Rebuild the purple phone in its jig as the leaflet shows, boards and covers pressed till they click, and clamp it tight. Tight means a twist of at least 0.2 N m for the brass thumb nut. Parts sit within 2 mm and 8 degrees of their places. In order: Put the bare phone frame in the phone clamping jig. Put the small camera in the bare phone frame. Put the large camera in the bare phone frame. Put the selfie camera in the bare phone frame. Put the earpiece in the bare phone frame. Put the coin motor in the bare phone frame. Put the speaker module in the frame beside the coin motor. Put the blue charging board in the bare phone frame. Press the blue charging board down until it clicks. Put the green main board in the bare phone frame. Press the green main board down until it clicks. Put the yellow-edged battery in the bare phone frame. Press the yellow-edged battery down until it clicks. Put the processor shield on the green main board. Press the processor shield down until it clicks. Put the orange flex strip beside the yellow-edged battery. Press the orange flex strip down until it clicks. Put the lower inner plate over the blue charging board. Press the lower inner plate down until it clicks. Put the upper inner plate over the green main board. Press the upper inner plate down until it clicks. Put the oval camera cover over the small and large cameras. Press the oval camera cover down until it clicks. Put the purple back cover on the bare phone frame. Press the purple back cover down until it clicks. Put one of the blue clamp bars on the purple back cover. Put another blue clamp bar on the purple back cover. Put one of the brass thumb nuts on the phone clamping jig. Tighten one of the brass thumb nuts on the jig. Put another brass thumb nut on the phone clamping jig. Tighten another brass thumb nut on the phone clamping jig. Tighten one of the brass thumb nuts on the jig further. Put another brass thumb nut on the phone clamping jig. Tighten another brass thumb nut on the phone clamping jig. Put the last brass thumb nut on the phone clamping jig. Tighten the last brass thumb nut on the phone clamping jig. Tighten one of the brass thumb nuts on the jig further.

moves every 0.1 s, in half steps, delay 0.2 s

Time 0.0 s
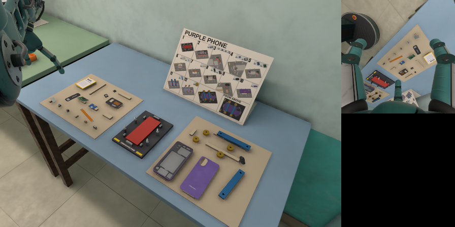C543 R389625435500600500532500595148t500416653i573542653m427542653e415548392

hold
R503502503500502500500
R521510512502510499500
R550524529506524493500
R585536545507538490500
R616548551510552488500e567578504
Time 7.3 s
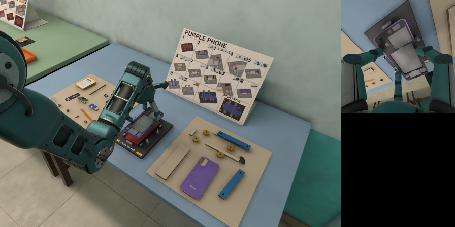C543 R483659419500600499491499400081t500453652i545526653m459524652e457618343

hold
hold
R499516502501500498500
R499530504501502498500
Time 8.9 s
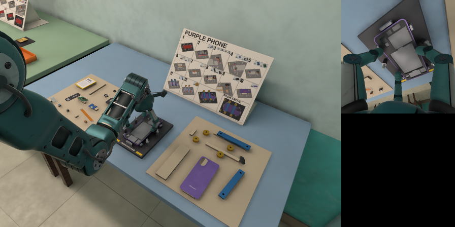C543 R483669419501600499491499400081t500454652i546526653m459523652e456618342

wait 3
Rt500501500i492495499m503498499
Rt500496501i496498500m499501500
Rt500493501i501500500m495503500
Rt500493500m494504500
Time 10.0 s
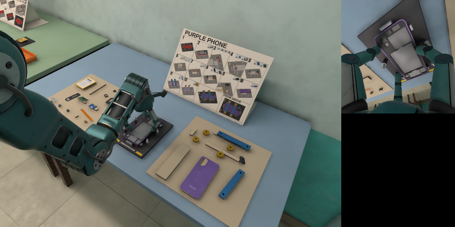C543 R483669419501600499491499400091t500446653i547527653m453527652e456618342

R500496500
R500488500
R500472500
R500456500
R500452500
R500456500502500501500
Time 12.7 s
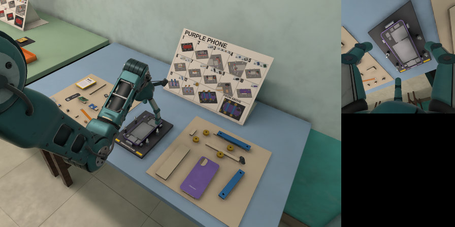C543 R483656419500600500491500400124t500430653i561535653m439535653e457617344

Rt500505500i491495500m510494500
Rt500506500i491495500m510494500 B500500506
Rt500508500i490495500m510494500 B500500519
Rt500508500i490494500m510494500 B500500536
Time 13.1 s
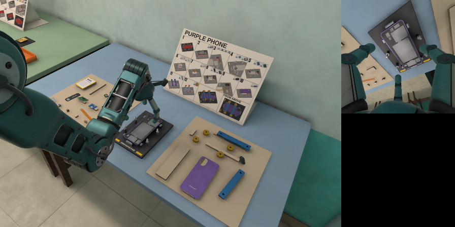C543 R483656420500600500491500400102t500437653i551529653m451528653e457617344

R498500501t500508500i490494499m510494496 B500500551
Rt500508500i490494494m510494491 B500500562
Rt500508500i489494489m510494487 B500500570
R498498499t500510498i489494485m510494488 B500500571
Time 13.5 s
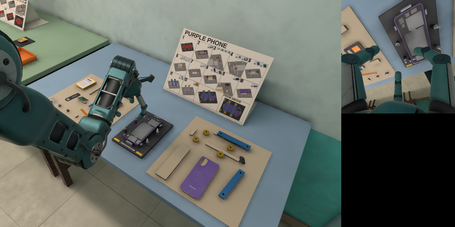C543 R465656425500600500504500400076t500447653i538522651m464521649e449617346

R498498499t500512492i490494489m509495492 B500500568
Rt500512489i491495494m509495496 B500500560
Rt500512486i491495498m508495498 B500500548
R502500501t500511491i490494500m511494500 B500500533
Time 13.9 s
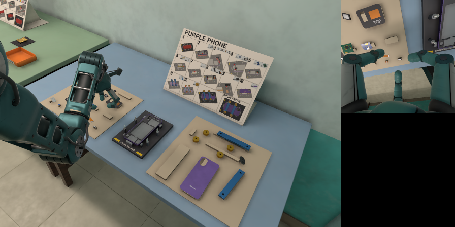C543 R438655428500600500524500403047t500461646i525515637m476514637e438617348

Rt500509495i490494500m506496500 B500500516
R504500499t500507499i496497500m504498500 B506500504
R504500499t500505500i496498500m503498500 B518500499
Rt500504500i498499500 B533500499
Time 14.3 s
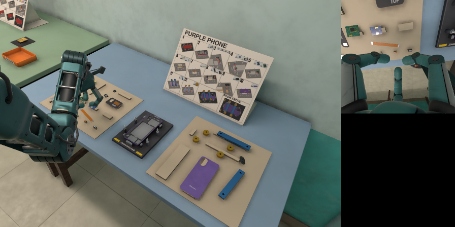C543 R430655428500600500530500405024t500474637i515509637m485509637e435617348

Rt500507500 B546500499
B555500499
Rt500506500 B560500499
Rt500501499i499499499m501499499 B562500500
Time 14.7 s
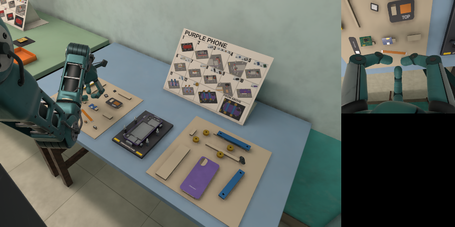C543 R429655446500600500530500405017t500481637i513508637m487508637e434617366

Rt500502498i496498497m504498497 B559500500
Rt500500499i500500499m500500499 B552500500
Rt500502499i498499499m502499499 B541500500
Rt500504499i497498498m503498498 B528500500
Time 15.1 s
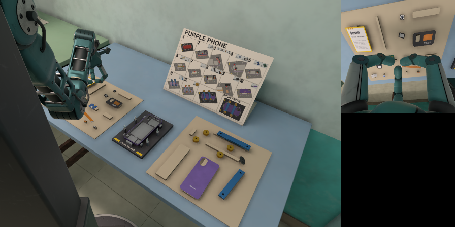C543 R428656471500600500530500405012t500483635i511506635m489506635e432617390

B513500500
Rt500500502i503502502m498501502
Rt500499502m496502503
hold
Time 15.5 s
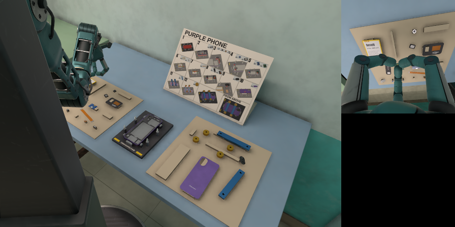C543 R427656478500600500530500405006t500486635i509505634m491505634e432617398

hold
hold
hold
hold
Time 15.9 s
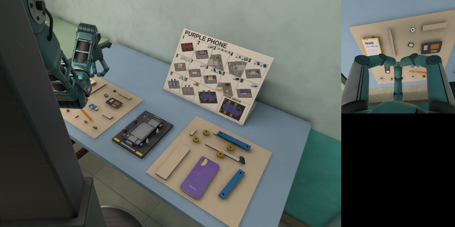C543 R427656478500600500530500405013t500485637i513508637m487507637e432617397

hold
R501494498
R499484502e500484500
R499468502e500466500
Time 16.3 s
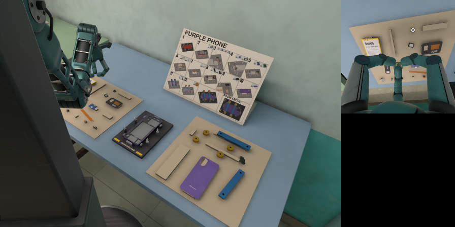C543 R427655477500600500530500405013t500485637i513508637m487507637e432617397

R500454500e500456500
R501450498e499456502
R501452498e499456502
R500462500e500458500
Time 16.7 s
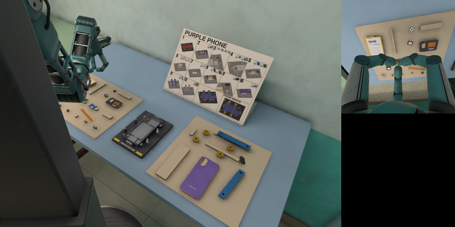C543 R427645477500600500530500405013t500485637i513508637m487507637e432609398

R499480502e501470498
hold
hold
hold
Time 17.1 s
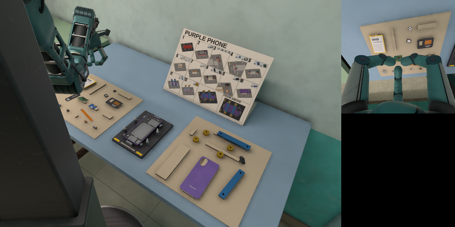C543 R427642477500600500530500405013t500485637i513508637m487507637e432603397

hold
R487504480500494500500
R470514458500488500500
R451524432500476500500
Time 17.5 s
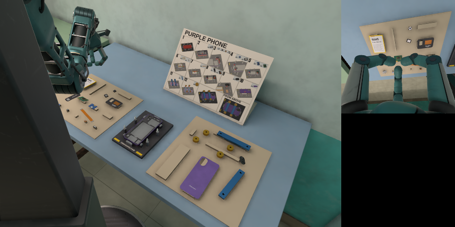C543 R426642476500600500531500405013t500485637i513508637m487507637e432604396

R438530416500466500500
R433532406500456500500
R433534406500452500500
R436546411499452502500
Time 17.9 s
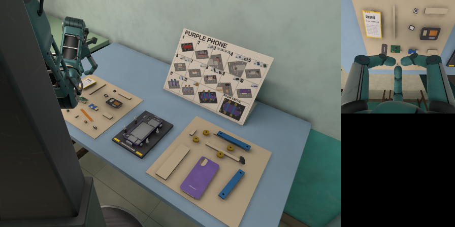C543 R415648460500600501552500415013t500485637i513508637m487507637e430609381

R443558422499454502500
R459570445498462501500
R478576469498470499500
R491568487500480500500
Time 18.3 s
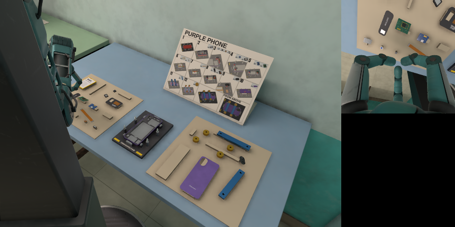C543 R403659443500600500577500436013t500485637i513508637m487507637e430611368

R497550497499488502500
R500524500
hold
R501500498
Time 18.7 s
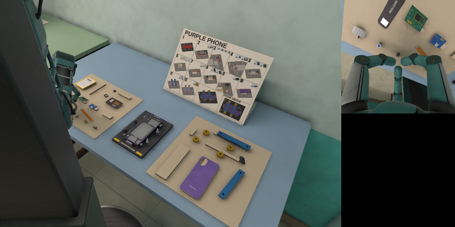C543 R402670442500600500583500444013t500485637i513508637m487507637e430611368

R500500500
R500502500
R500516500
R502530499500502500500
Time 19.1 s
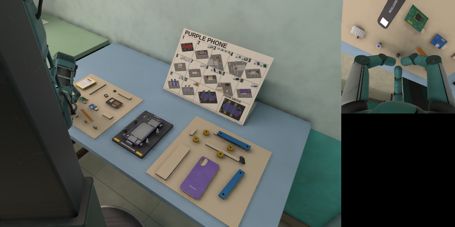C543 R402670442500600500583500444013t500485637i513508637m487507637e430611367

R502532499
R500524500
R500516500
R500508500
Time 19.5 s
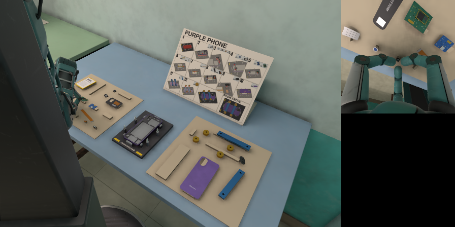C543 R402676441500600500582500443013t500485637i513508637m487507637e430611368

R500504500
hold
hold
hold
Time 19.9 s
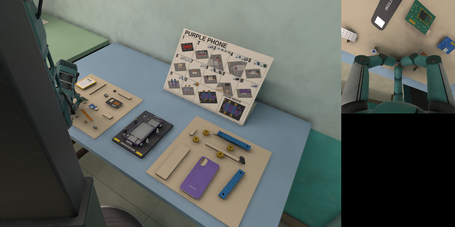C543 R402677442500600500582500443013t500485637i513508637m487507637e430611368

Rt500505500i496497500m504497500
hold
Rt500505500i495497500m505497500
Rt500505500i495497500m505497500
Rt500500499i499500500m501500500
Rt500502498i497498497m503498497
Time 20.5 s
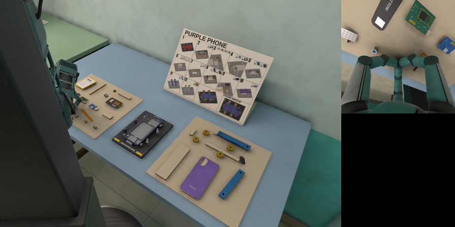C543 R402677442500600500582500443004t500490637i509505637m491505637e430611368

Rt500503497i495497495m505497495
hold
hold
hold
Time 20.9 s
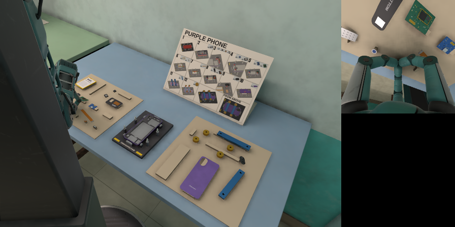C543 R402677442500600500582500443004t500490636i509505637m491505637e430611368

R502476499
R509448498
R538430496
R572432489
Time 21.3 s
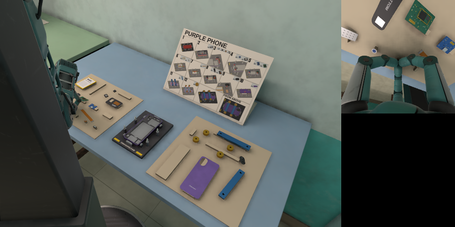C543 R403672441500600500582500443004t500490637i509505637m491505637e431611367

R602454483
R619482482
R626498481
R626502481
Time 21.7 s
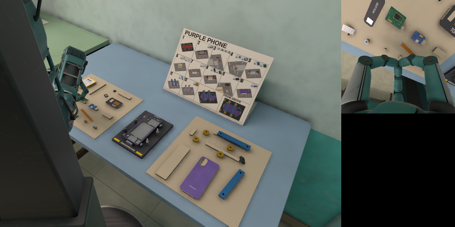C543 R419662439499600500582501443004t500490637i509505637m491505637e432611363

R626502481
R626500481
R628500480
R628502480
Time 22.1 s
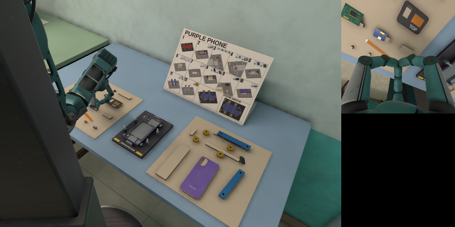C543 R445662435499600500582501443004t500490637i509505637m491505637e434611366

R628502482
R624502481
R613508482
R596516485
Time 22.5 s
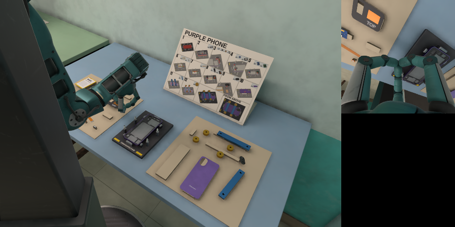C543 R471662432499600500582501443004t500490637i509505637m491505637e443609374

R563526491
R533530495
R511522499
R502508501501500498500
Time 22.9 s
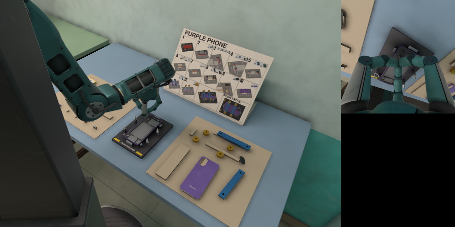C543 R488666429499600500582501443004t500490637i509505637m491505637e452607378

hold
hold
R498510499501500488500
R498522499504500478500
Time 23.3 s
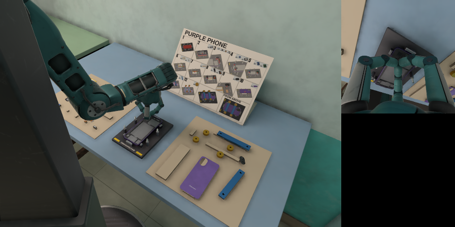C543 R489668429500600500582500443004t500490637i509505637m491505637e452607378

R496522499503500482500
R498514499
R500508500
R500506500
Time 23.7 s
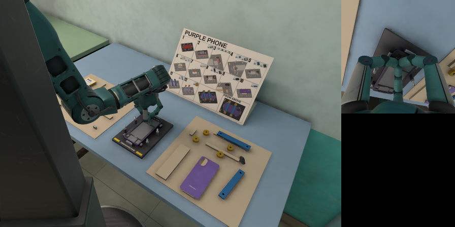C543 R489672429511599502582492443004t500490637i509505637m491505637e447608375

hold
R498502499
R496502499
R496502499499500502500
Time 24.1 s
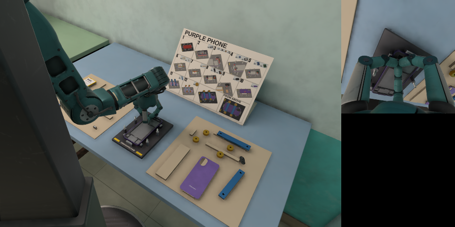C543 R489673429510599502582493443004t500490637i509505637m491505637e447608375

R500500500499500512500
R504502501497500520500t500503498i496497497m504497497
R504502501498500516500t500501499i499499499m501499499
R502500501t500499500i501500500m499500500
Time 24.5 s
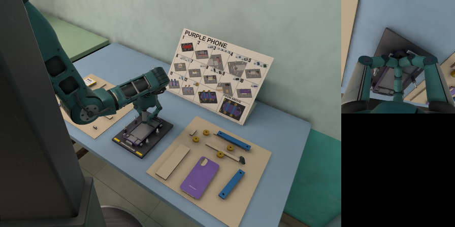C543 R489673429505600501582497443004t500490637i509505637m491505637e450607377

Rt500498500i501501500m499501500
Rt500497500i502501500m498501500
Rt500497500i503502500m497502500
Rt500497500m497502500
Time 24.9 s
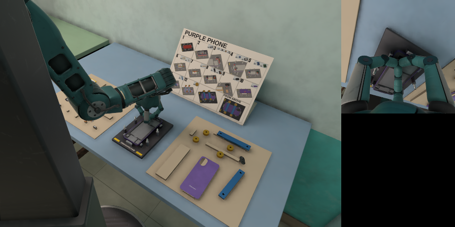C543 R489673429500600501582500443005t500489637i510506637m491505637e452607378

hold
hold
R500494500
R498486499
